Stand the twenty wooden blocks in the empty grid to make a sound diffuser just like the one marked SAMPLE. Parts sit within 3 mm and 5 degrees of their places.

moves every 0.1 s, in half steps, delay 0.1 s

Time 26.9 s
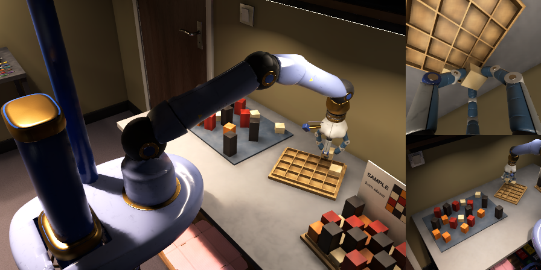C534 R605685492506599511548487587036t500476645i524512646m475512646e534592452

R499522504500496500500
R499526504
R499522502
R498514499
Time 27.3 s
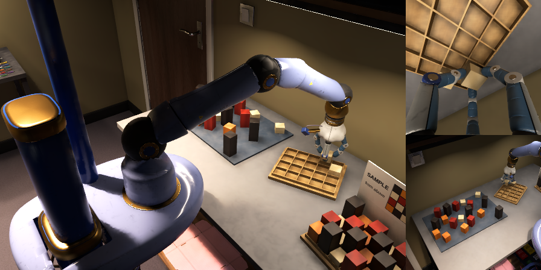C534 R605690493506599511547487587036t500476645i524512646m475512646e535594453

R498510499
R500510500t500505498
R500510500
R500512500
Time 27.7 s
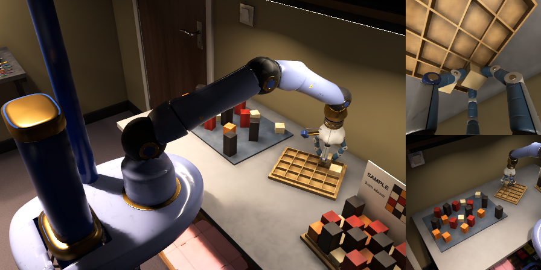C534 R605692493506599511547487587036t500476645i524512646m475512646e535596453

R500512500
hold
R500502500
hold
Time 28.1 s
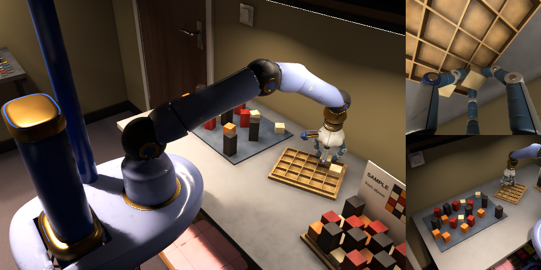C534 R605694493506599511547487587036t500476645i524512646m475512646e535597453

Ri484496494
Rt500504499i488497496m512497496
Rt500501500i496499499m504499499
R500502500t500499500i501500500m499500500
Rt500499500i501501500m499501500
Rt500498500i501501500m499501500
Rt500497500i502501500m499501500
Rt500493500i505503500m495504500
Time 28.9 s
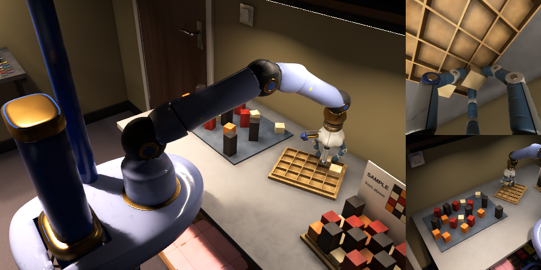C534 R605695493506599511547487587040t500474645i526513646m473513646e536597453

R500496500t500491501i505504500m495505500
R500490500i504504500m497504500
R498472499t500496501
R495452503
